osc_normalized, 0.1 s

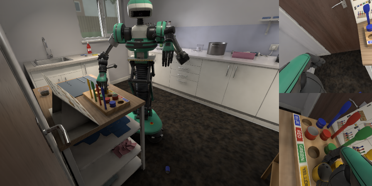R 491 -190 910, 2 0 -100, 97 26 2, 38, tips 16 19 124, 24 72 126, 6 72 125, -10 43 56, -22 42 51. L 420 267 1128, 0 0 -100, -100 0 0, 96, tips 15 12 123, 21 -106 124, 4 -106 125, -13 -107 122, -28 -104 102. Base. Camera 1315 304 1347, -86 -22 -46, -23 97 -3

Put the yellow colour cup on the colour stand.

[-0.003, -0.001, -0.020, 0.000, 0.000, 0.000, 0.52, 0.000, 0.000, 0.000, 0.000, 0.000, 0.000, 0.000, 0.000, 0.000, 0.000, 0.000, 0.000, 0.000, 0.000, 0.000, 0.000, 0.000, 0.000, 0.000, 0.000, 0.000, -1.00, 0.000, 0.000, 0.000, 0.000, 0.000, 0.000, 0.000, 0.000, 0.000, 0.000, 0.000, 0.000, 0.000, 0.000, 0.000, 0.000, 0.000, 0.000]
